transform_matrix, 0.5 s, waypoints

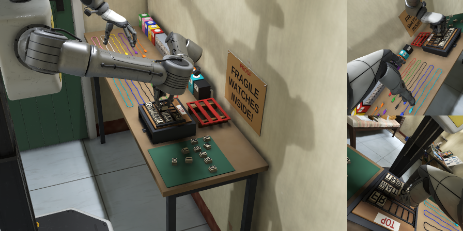R 513 22 106, -3 0 -100, -100 0 3, 8, tips 16 33 134, 17 67 135, 7 48 68, -11 46 60. L 425 359 238, 0 0 -100, -91 42 0, 104, tips 9 10 133, 25 -112 135, 6 -113 135, -11 -113 131. Base. Camera 38 -1388 1048, 29 78 -56, 94 -34 0
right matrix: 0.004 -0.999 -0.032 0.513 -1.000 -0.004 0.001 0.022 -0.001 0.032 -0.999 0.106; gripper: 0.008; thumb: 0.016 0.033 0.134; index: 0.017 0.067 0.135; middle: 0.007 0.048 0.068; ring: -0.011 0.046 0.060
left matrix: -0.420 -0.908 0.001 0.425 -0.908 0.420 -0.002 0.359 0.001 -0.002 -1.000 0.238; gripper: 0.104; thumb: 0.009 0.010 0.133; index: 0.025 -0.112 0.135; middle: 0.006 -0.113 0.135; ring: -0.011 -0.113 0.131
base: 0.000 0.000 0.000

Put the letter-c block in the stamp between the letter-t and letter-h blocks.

right matrix: -0.022 -0.999 -0.032 0.513 -1.000 0.022 0.001 0.027 -0.001 0.032 -0.999 0.092; gripper: 0.000; thumb: 0.017 0.040 0.132; index: 0.018 0.060 0.133
left matrix: -0.420 -0.908 0.001 0.424 -0.908 0.420 -0.003 0.359 0.002 -0.002 -1.000 0.238
base: 0.000 -0.001 0.000
